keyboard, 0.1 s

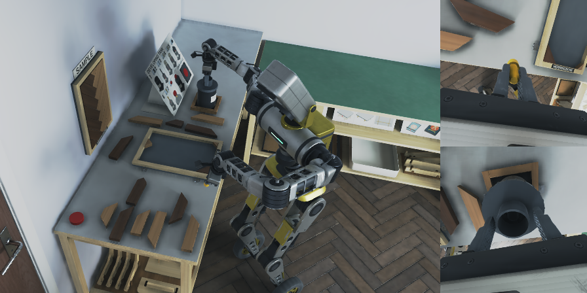R 18 1339 1945, 0 100 0, 13 0 99, 65. L 38 1333 1212, -27 91 32, 20 -27 94, 15. Base. Camera 1506, 4 68 73, 100 -6 0

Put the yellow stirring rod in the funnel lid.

R> r16 s14 k2 q1 l1 x3 L> d4 r14 s13 i7 q3 j2 x6
